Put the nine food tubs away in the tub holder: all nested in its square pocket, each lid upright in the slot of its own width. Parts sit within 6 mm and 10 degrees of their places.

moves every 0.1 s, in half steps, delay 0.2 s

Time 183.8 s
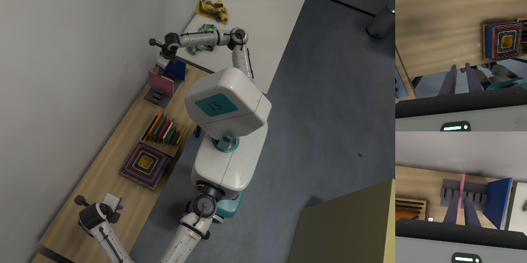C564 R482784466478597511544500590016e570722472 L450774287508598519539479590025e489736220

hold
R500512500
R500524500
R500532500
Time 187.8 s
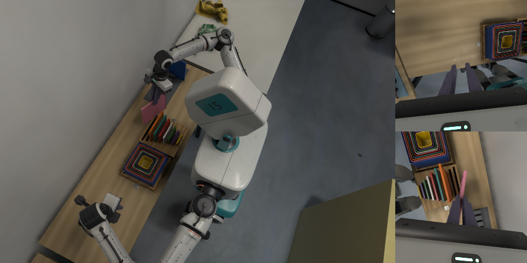C564 R476779413483597480426501567007e551719467 L450774287508598519539479590025e489736220

R495512456501470502500
R497510464500474500500e472498486
R499506474498480501500
R501504482498488501500
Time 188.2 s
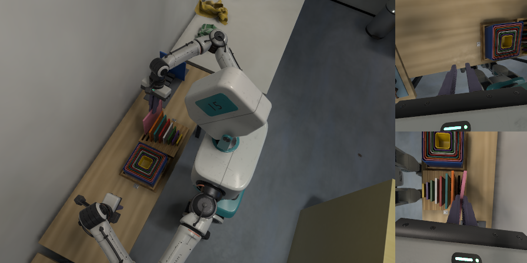C564 R475782404488596477412500548007e544720464 L450774287508598519539479590025e489736220

R500506491500494500500
R499506498
R500506500
R500504500
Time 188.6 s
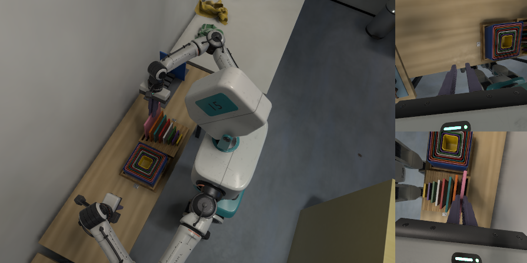C564 R475783401489596475409500542007e542720463 L450774287508598519539479590025e489736220

hold
hold
R499506498
R498512496
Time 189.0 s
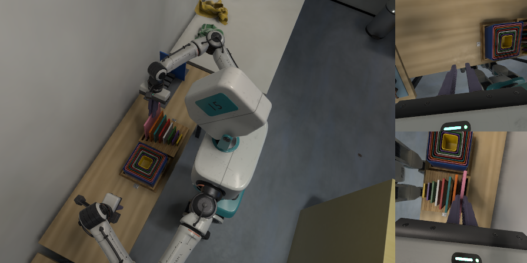C564 R475784401489596475409500542007e542720463 L450774287508598519539479590025e489736220

R498514496
R500512500
R502510504
R502508504
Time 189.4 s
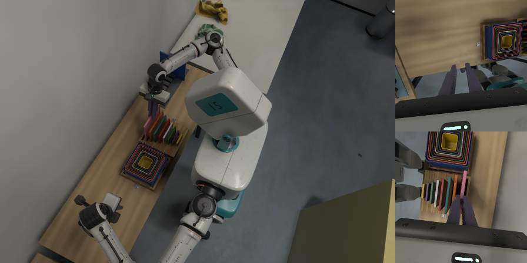C564 R475787401489596475409500542007e542722463 L450774287508598519539479590025e489736220

R503508501
R503508501
R500504500
hold
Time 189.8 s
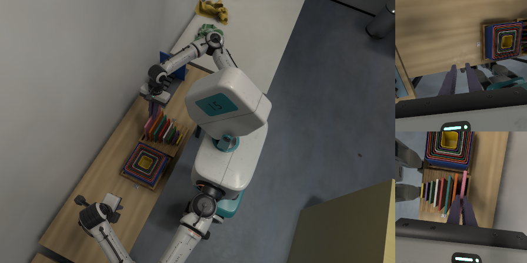C564 R475788401489596475409500542007e542723464 L450774287508598519539479590025e489736220

hold
R497510499502500499500
R497520497503500497500
R496524495503500497500
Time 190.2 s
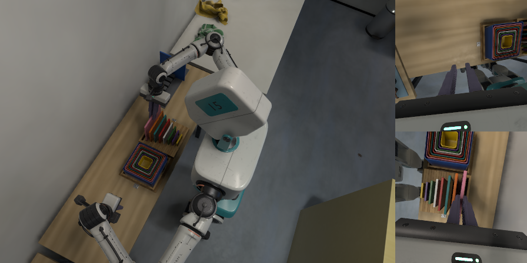C564 R475789401489596476409500542007e541723463 L451774287508598519539479590025e489736220

R497522497504500498510
R499512498502500499504
hold
R500500500
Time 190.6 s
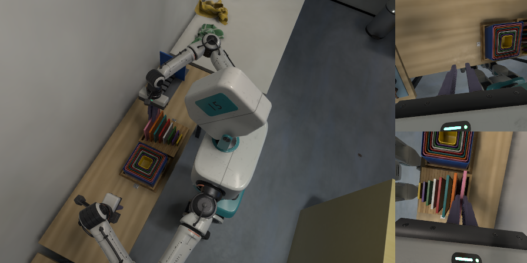C564 R474794400491597478409501542018e539724462 L450774287508598519539479590025e489736220

hold
hold
hold
hold
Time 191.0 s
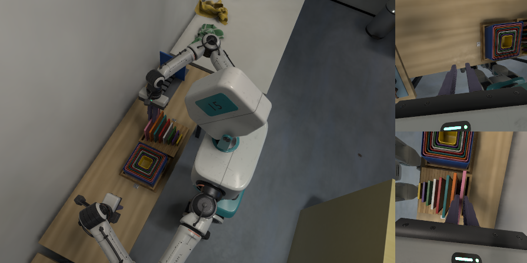C564 R474794400491597478409501542011e539724462 L450774287508598519539479590025e489736220

hold
R500486500
R500470500e503478497
R501454502500502500500
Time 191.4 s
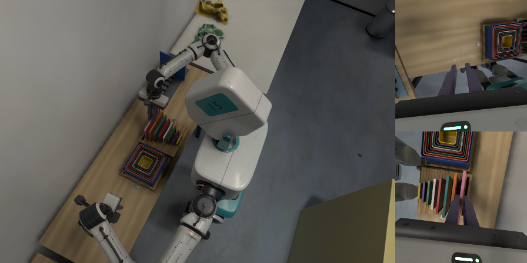C564 R474793400491597478409501542011e539724462 L450774287508598519539479590025e489736220

R502446508500504500500
R505456524500512500500
R510472542500520500500
R514488555500526500500
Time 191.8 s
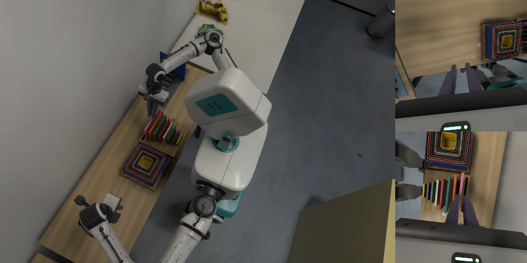C564 R475782403490597478411501546011e542719463 L450774287508598519539479590025e489736220

R515496566500530500500
R515500570500534500500
R515502572500534500500e555502519
R516500574500534500500
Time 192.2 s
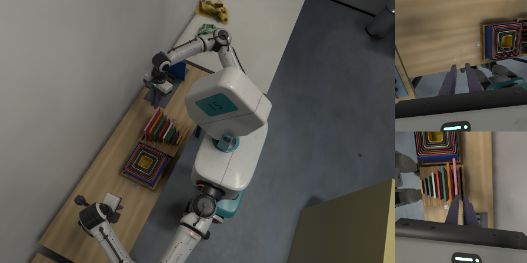C564 R478781417485597481424501566011e553720468 L450774287508598519539479590025e489736220

R518498573502534499500
R518500573502534499500
R515502572500536500500
R515500572500536500500
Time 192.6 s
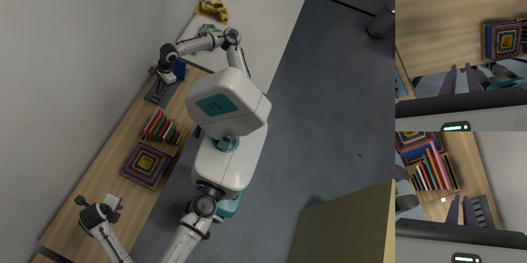C564 R481780433480597486444501583011e564722471 L450774287508598519539479590025e489736220

R516500574503534501500e540506506
R518500573503534501500e539504504
R518500573500534500500e537506503
R518500573500534500500
